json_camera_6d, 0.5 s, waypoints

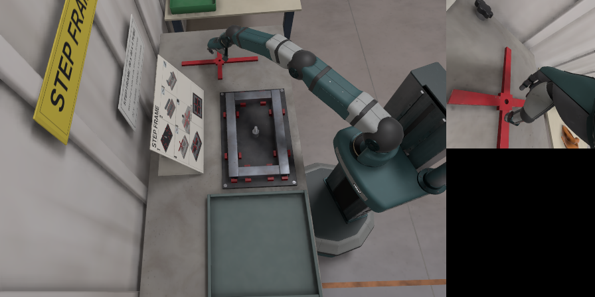R -21 -453 1472, 18 24 95, -85 -45 27, 42, tips 15 7 125, 15 85 125, 6 43 75. Base. Camera 2040, -7 -42 -90
{"arm": {"position": [-0.021, -0.453, 1.472], "rotation": [-0.494, 0.860, -0.127, -0.851, -0.448, 0.275], "gripper": 0.042, "thumb": [0.015, 0.007, 0.125], "index": [0.015, 0.085, 0.125], "middle": [0.006, 0.043, 0.075]}, "base": [0.000, 0.000, 0.000]}

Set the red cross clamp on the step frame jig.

{"arm": {"position": [-0.018, -0.435, 1.509], "rotation": [-0.502, 0.855, -0.129, -0.847, -0.455, 0.275], "gripper": 0.041, "thumb": [0.015, 0.009, 0.125], "index": [0.015, 0.085, 0.125], "middle": [0.006, 0.043, 0.074]}, "base": [0.001, 0.000, 0.000]}
